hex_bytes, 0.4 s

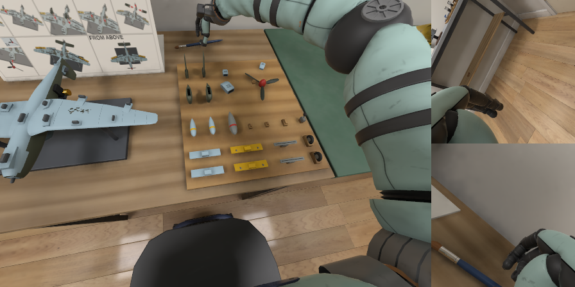R -35 323 541, -29 96 -5, -33 -5 94, 14, tips 14 20 91, 14 58 92, 5 37 63. L -544 389 -198, 4 98 -21, 100 -4 2, 81, tips 13 10 103, 18 -89 104, 3 -90 105. Base. Camera 1157, 6 90 42, 100 -7 0

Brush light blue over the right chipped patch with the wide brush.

7D47FA89A800800800D617FD7F17FF8017F78018037FE800800800800800800800000800800800800800800800800800800800800
